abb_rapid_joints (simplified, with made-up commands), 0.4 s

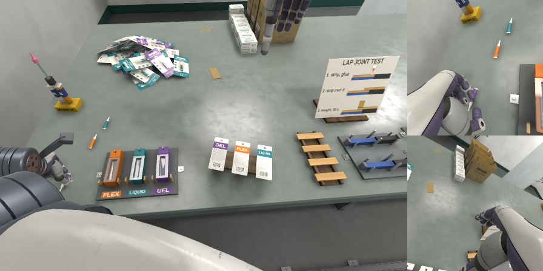R joints 115 7 -91 81 -102 86 -105, 583 68 402, 0 0 -100, 100 0 0, 96, tips 15 -12 123, 21 106 124, 4 106 125, -13 107 122, -28 104 102. L joints -39 13 56 137 26 -92 39, 189 512 68, -1 -16 -99, -39 -91 15, 8, tips 17 -30 107, 18 -62 108, 6 -43 74, -10 -40 66, -21 -39 59. Torso joints 716. Base. Camera 118 30 619, 55 24 -80, 40 -92 0
T_ROB_R: MoveAbsJ [114.8,7.4,-91.2,81.4,-101.5,85.6,-105.3], v10, fine, tool0;
T_ROB_R: g_MoveTo 96.0;
T_ROB_R: Set_thumb [14.9,-12.0,123.1];
T_ROB_R: Set_index [21.1,105.6,124.2];
T_ROB_R: Set_middle [3.9,106.3,125.3];
T_ROB_R: Set_ring [-12.5,106.7,121.6];
T_ROB_R: Set_little [-28.1,104.4,102.2];
T_ROB_L: MoveAbsJ [-38.6,12.9,56.1,137.5,26.3,-91.6,39.0], v10, fine, tool0;
T_ROB_L: g_MoveTo 7.7;
T_ROB_L: Set_thumb [17.3,-30.2,106.6];
T_ROB_L: Set_index [17.8,-62.4,107.9];
T_ROB_L: Set_middle [6.2,-43.4,74.0];
T_ROB_L: Set_ring [-9.6,-40.1,65.8];
T_ROB_L: Set_little [-21.5,-38.9,59.2];
Set_torso [715.5];
Set_base [0.0,0.0,0.0];

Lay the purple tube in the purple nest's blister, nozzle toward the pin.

T_ROB_R: MoveAbsJ [114.7,7.4,-91.2,81.4,-101.6,85.5,-105.3], v10, fine, tool0;
T_ROB_L: MoveAbsJ [-35.5,12.9,44.2,135.4,-0.8,-101.1,70.2], v150, fine, tool0;
T_ROB_L: g_MoveTo 6.3;
T_ROB_L: Set_thumb [17.3,-30.8,106.0];
T_ROB_L: Set_index [17.7,-62.2,107.5];
T_ROB_L: Set_middle [5.8,-43.6,74.2];
T_ROB_L: Set_ring [-9.7,-40.0,66.6];
T_ROB_L: Set_little [-21.3,-38.5,59.4];
